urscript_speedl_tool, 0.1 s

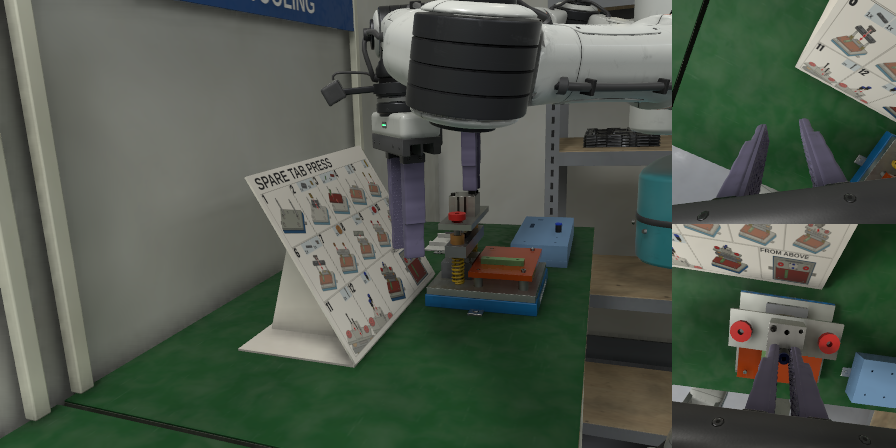R 230 169 1032, 0 100 -1, 41 1 91, 13. L 80 193 730, 0 100 0, -20 0 98, 39. Base. Camera 370, -1 22 98, 100 6 0

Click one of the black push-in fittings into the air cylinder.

speedl(in_tool([0.001, 0.000, 0.030, 0.00, 0.00, 0.00]), a=5) # right
rq_move(255) # right
speedl(in_tool([0.000, 0.000, 0.000, 0.00, 0.00, 0.00]), a=5) # left
rq_move(178) # left
set_base([0.000, 0.000, 0.00])
